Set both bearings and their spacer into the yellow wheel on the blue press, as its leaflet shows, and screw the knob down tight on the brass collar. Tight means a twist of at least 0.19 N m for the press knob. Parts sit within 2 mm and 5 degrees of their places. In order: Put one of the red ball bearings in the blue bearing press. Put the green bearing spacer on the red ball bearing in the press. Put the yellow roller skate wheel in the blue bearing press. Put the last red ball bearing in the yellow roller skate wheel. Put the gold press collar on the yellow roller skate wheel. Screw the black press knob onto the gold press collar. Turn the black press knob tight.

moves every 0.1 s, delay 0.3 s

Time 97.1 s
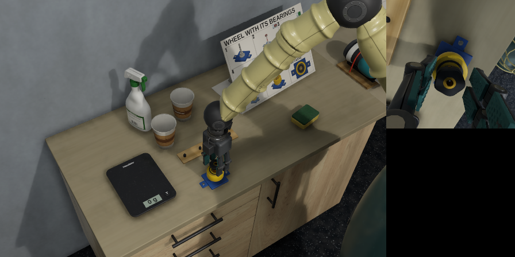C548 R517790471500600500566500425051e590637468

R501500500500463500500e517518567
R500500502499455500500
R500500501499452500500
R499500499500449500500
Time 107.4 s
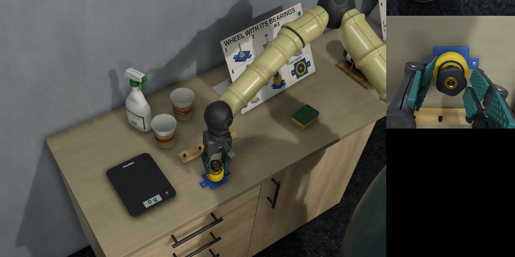C548 R517790471500600500406500465050e607688538

R500500499499448500500
R500500500500451500500
R499500500500457500500
R500500499500473500500
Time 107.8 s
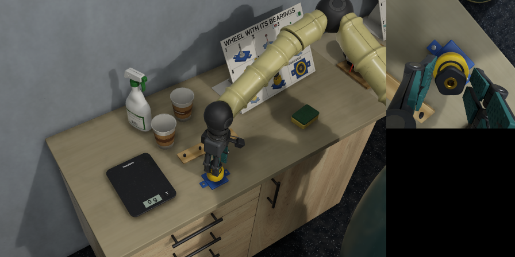C548 R517791471500600500460500408050e607694541

R500500499500490500500
hold
R500500500500500500478
hold
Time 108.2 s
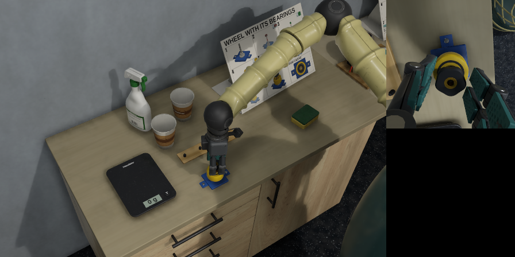C548 R517791471500600500510500401050e608697543

hold
hold
R500500500500502500500
R500500500500517500500
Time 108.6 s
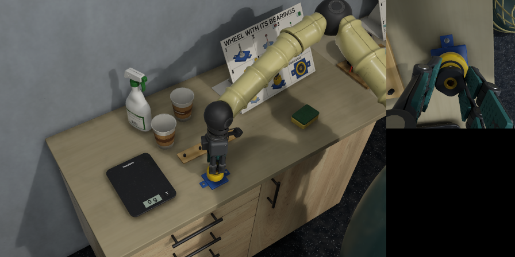C548 R517791471500600500511500401037e608698543

R500500500500534500490
R500500500500545500500
R500500500500550500500
R500500500500552500500
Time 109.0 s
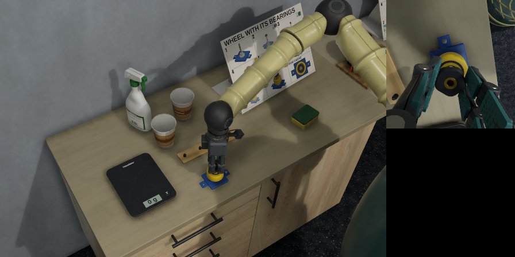C548 R517791471500600500493500400036e608697543

R500500500500553500500
R500500500500553500500
R500500500500553500500
R500500500500553500500
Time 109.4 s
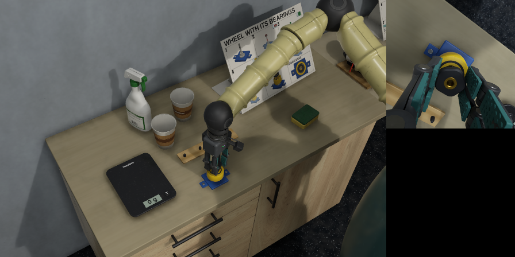C548 R517791471500600500427500431036e607692540

R501500500500553500500
R501500500501553500500
R501500500501553500500
R501500500500553500500
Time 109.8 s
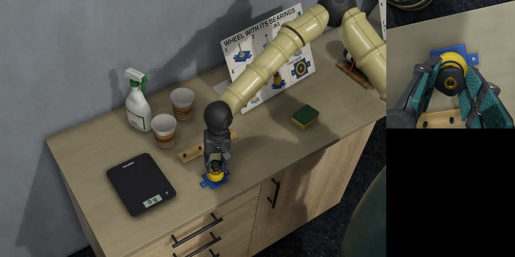C548 R517791471500600500400500504036e606686537

R501500500500553500500
R501500500501553500500
R501500500501553499500
R501500500500553499500
